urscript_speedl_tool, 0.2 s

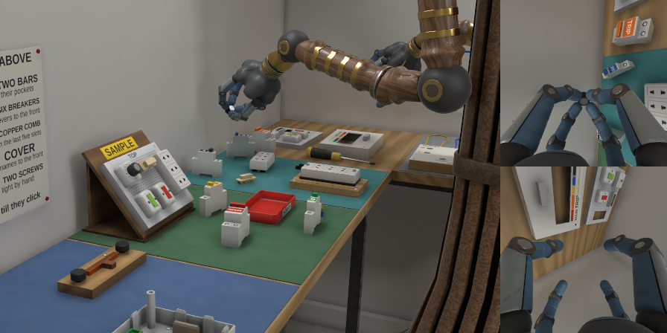R 399 341 2107, -49 69 54, -21 -69 70, 109, tips 0 -64 179, 64 0 179, 0 65 179, -64 0 179. L -39 366 1842, -54 66 52, 84 36 41, 19, tips 0 20 176, 19 0 175, 0 -19 175, -19 0 176. Camera 526, 1 28 96, 100 -3 0

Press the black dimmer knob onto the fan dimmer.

speedl(in_tool([0.000, 0.000, 0.000, 0.00, 0.00, 0.00]), a=5) # right
rq_move(112) # right
set_thumb([0.000, 0.000, 0.000]) # right
set_index([0.000, 0.000, 0.000]) # right
set_middle([0.000, 0.000, 0.000]) # right
set_ring([0.000, 0.000, 0.000]) # right
speedl(in_tool([0.196, 0.219, 0.088, -0.60, -0.39, -0.17]), a=5) # left
rq_move(249) # left
set_thumb([0.000, 0.000, 0.000]) # left
set_index([0.000, 0.000, 0.000]) # left
set_middle([0.000, 0.000, 0.000]) # left
set_ring([0.000, 0.000, 0.000]) # left
